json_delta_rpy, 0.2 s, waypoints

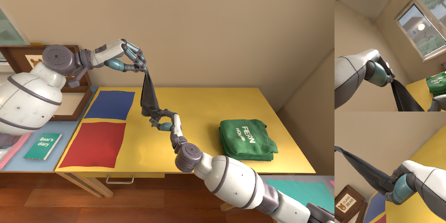R 636 57 898, 50 85 -19, 86 -50 1, 27, tips 21 34 153, 30 81 154, 6 82 154. L 679 97 1142, 24 -73 -64, -20 61 -77, 0, tips 18 -54 152, 31 -62 155, 5 -60 153. Base. Head 0 48. Camera 203 0 1422, 67 0 -74, 0 -100 0

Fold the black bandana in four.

{"right": {"position": {"x": -0.1, "y": -0.1, "z": -0.1}, "thumb": {"thumb_x": 0.1, "thumb_y": -0.2, "thumb_z": 0.0}, "index": {"index_x": -0.1, "index_y": -0.5, "index_z": 0.1}}, "left": {"position": {"x": 0.1, "y": 0.1, "z": -0.1}, "thumb": {"thumb_x": 7.4, "thumb_y": -31.9, "thumb_z": -15.2}, "index": {"index_x": -2.6, "index_y": 23.7, "index_z": -11.3}, "middle": {"middle_x": 1.5, "middle_y": 9.0, "middle_z": -4.9}}, "base": {"forward": 0.0, "left": 0.1, "turn_left": 0.0}, "head": {"pan": 0.1, "tilt": 0.0}}
